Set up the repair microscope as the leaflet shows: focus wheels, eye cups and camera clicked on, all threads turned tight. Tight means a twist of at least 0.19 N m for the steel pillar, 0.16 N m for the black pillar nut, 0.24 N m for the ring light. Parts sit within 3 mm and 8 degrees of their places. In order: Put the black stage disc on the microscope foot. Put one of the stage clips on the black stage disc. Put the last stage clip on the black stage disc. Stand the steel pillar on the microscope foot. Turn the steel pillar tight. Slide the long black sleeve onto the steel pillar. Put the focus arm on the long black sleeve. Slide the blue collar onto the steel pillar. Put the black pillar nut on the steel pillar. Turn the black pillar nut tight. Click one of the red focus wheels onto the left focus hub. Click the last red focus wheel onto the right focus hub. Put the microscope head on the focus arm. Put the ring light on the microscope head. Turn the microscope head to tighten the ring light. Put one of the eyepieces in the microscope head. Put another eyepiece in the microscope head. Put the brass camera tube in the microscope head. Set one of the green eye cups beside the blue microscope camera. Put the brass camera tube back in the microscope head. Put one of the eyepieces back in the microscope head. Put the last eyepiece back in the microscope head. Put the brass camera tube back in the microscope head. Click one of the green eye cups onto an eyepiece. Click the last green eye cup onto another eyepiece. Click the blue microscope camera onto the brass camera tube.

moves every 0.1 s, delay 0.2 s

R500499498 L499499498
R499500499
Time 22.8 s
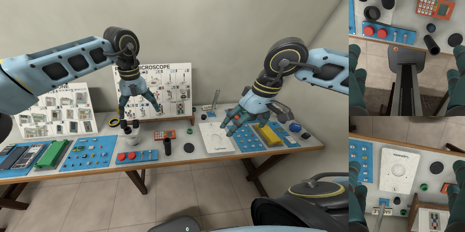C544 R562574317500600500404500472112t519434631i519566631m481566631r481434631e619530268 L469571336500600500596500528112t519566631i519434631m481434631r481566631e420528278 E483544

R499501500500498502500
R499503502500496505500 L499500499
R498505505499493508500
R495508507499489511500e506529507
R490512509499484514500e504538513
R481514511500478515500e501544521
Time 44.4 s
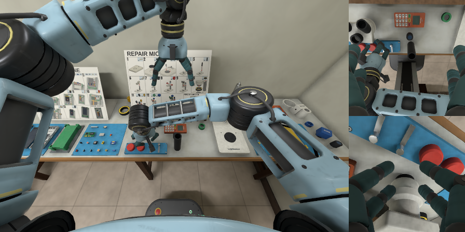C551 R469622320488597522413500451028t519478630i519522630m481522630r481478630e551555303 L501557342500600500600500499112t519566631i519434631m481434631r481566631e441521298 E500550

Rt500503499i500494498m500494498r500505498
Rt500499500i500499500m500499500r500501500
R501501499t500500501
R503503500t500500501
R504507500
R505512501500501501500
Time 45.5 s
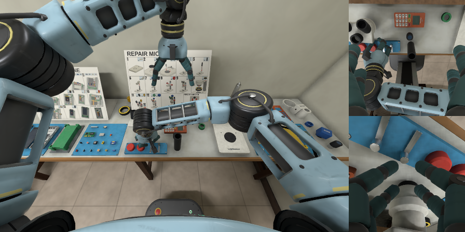C551 R471628320487597522413500452020t519482631i519518631m481518631r481482631e552557303 L501557342500600500600500499112t519566631i519434631m481434631r481566631e441521298 E500550

hold
hold
hold
Rt500506500i500495500m500495500r500505500
R500499499
Rt500506500i500495500m500495500r500505500
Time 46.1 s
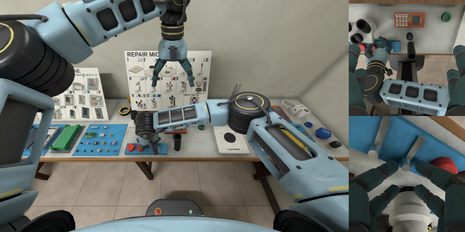C551 R471632321487597522413500452020t519482631i519518631m481518631r481482631e552559303 L501558342500600500600500499112t519566631i519434631m481434631r481566631e441521299 E500550

Rt500506500i500495500m500495500r500505500
Rt500501500i500499500m500495500r500505500
Rm500495500r500505500
Rt500500499m500495500r500505500
Rm500495500r500505500
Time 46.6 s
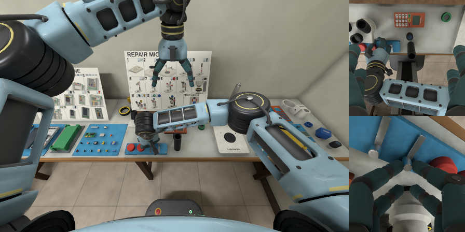C551 R471632321487597522413500452009t519489632i519514632m481511631r481489631e552559303 L501558342500600500600500499112t519566631i519434631m481434631r481566631e441521299 E500550

Rt500504499i500496499m500498499r500502499
Rt500508497i500490496m500493496r500507496
Rt500511495i500484493m500487493r500513493
Rt500511495i500482492m500486492r500514492
Rr500513493
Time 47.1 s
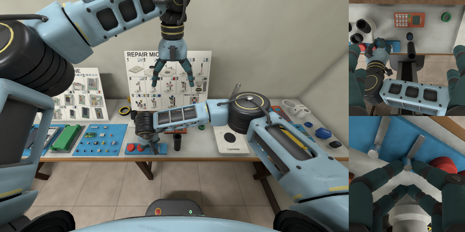C551 R471632321487597522413500451008t519489631i519513631m481506631r481493631e552559303 L501558342500600500600500499112t519566631i519434631m481434631r481566631e441521299 E500550

Rm500487493
R500498499
R500491499
R500481499
R501467499500499500500
R502454498500498499500
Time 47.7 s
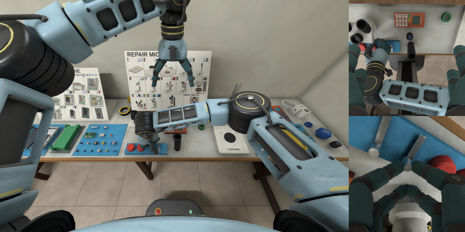C551 R471630321487597523413499451007t519490631i519513631m481505630r481494630e552558303 L501558342500600500600500499112t519566631i519434631m481434631r481566631e441521299 E500550

R505440495500495499500
R511432491500493499500
R524436482500490500500
R539448473499489499500
R554471467499487499500
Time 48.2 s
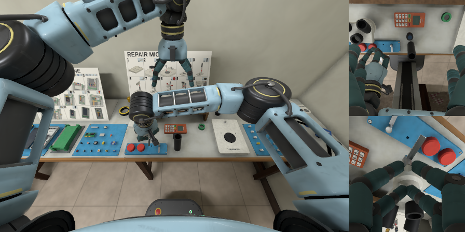C551 R473607319486597522416500446007t519490631i519513631m481505630r481494630e556549304 L501558342500600500600500499112t519566631i519434631m481434631r481566631e441521299 E500550

R565492467499486499500
R573505474499485499500e575502481
R577510485499485499500
R579512497499485499500
R578512507499484498500
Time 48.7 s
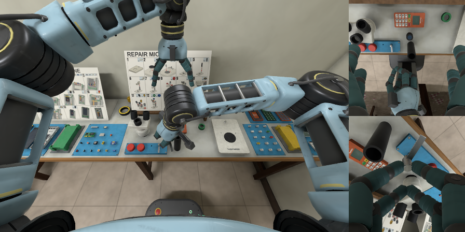C551 R498597306482597519429500430007t519490631i519513631m481505630r481494630e581542300 L501557342500600500600500499112t519566631i519434631m481434631r481566631e441521299 E500550

R576511517499484499500
R574510526499484499500e553509447
R571510534500485499500
R568510541500486499500
R564514545500487499500
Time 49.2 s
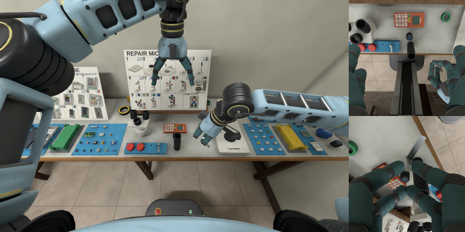C550 R532602312478597513448499415007t519490631i519513631m481505630r481494630e613548279 L501557342500600500600500499112t519566631i519434631m481434631r481566631e441521299 E500550

R559520547501487500500
R550534542501489500500
R539546533501491500500
R525548520501493499500
R512541509
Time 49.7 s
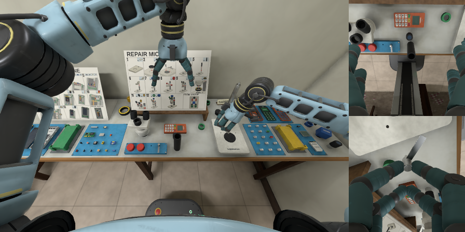C551 R557612331474596508466499406007t519490631i519513631m481505630r481494630e620551268 L501557342500600500600500499112t519566631i519434631m481434631r481566631e441521299 E500550

R504526502501498499500
hold
hold
hold
hold
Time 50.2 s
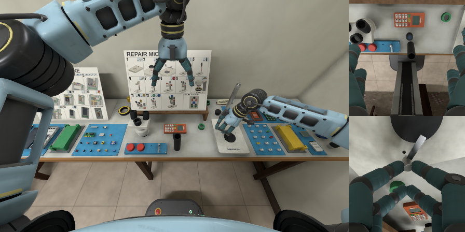C551 R562625335474596507471499404007t519490631i519513631m481505630r481494630e619556270 L501557342500600500600500499112t519566631i519434631m481434631r481566631e441521299 E500550

hold
hold
R498499499
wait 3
R499499500499500500500
R500499501498500499500
R500501502496500499500
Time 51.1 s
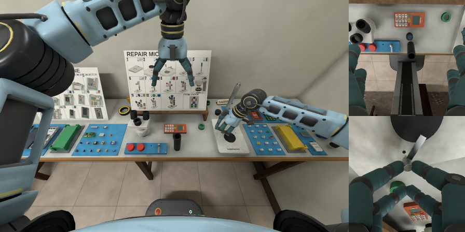C551 R562625335475596507470499404007t519490631i519513631m481505630r481494630e619556270 L501557342500600500600500499112t519566631i519434631m481434631r481566631e441521299 E500550

R500503502495500499500
R500506502495500500500
R499507501496499500500
R499509500
R499509499
